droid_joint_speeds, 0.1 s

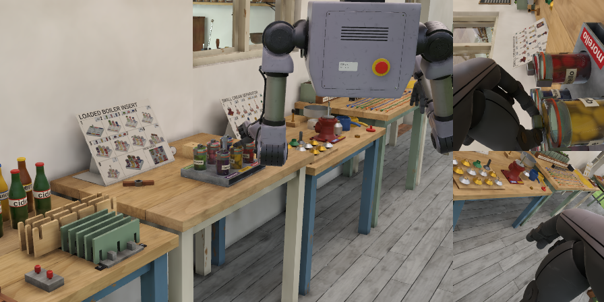R joints 14 19 127 17 -98 11, 496 -330 316, 6 0 -100, 100 0 6, 96, tips 15 -12 123, 26 105 124, 5 106 125, -16 106 122, -40 102 103. L joints -4 1 89 -53 -26 2, 530 361 139, 40 71 -57, -91 35 -21, 5, tips 14 -31 124, 21 -58 125, 5 -45 63, -12 -43 55, -28 -40 51. Torso joints 731. Base. Camera -1576 263 709, 96 6 -28, 7 -100 2

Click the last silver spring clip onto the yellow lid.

[-0.02, 0.02, 0.01, 0.01, 0.01, 0.01, 0.00, 0.000, 0.000, 0.000, 0.000, 0.000, 0.000, 0.000, 0.000, 0.000, 0.000, 0.000, 0.000, 0.000, 0.000, 0.000, -0.01, -0.01, 0.00, -0.02, 0.01, 0.01, 1.00, -0.007, 0.013, 0.009, 0.000, -0.009, 0.009, 0.000, 0.000, 0.000, 0.000, 0.000, 0.000, 0.000, 0.000, 0.000, 0.002, 0.000, 0.000, 0.00]
